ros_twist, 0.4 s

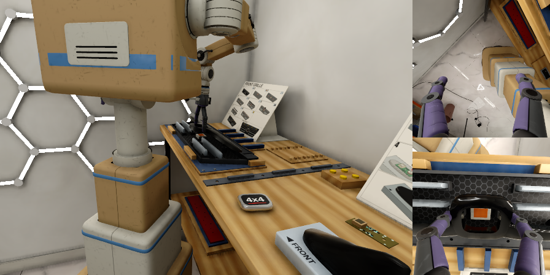R 380 -95 76, -5 4 -100, 79 61 -1, 107, tips 0 -62 147, 0 62 147. L 255 258 171, 0 0 -100, 0 -100 0, 126, tips 0 75 146, 0 -74 147. Base. Camera -626 -462 328, 91 30 -27, 32 -95 3

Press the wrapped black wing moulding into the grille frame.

right_twist: {linear: {x: 0.000, y: 0.001, z: -0.006}, angular: {x: 0.00, y: 0.00, z: 0.00}}
right_gripper: {position: 0.093}
right_thumb: {thumb_x: 0.000, thumb_y: 0.000, thumb_z: 0.000}
right_index: {index_x: 0.000, index_y: 0.000, index_z: 0.000}
left_twist: {linear: {x: 0.001, y: -0.001, z: 0.000}, angular: {x: 0.00, y: 0.00, z: 0.00}}
left_gripper: {position: 0.126}
left_thumb: {thumb_x: 0.000, thumb_y: 0.000, thumb_z: 0.000}
left_index: {index_x: 0.000, index_y: 0.000, index_z: 0.000}
cmd_vel: {linear: {x: 0.000, y: 0.000}, angular: {z: 0.000}}
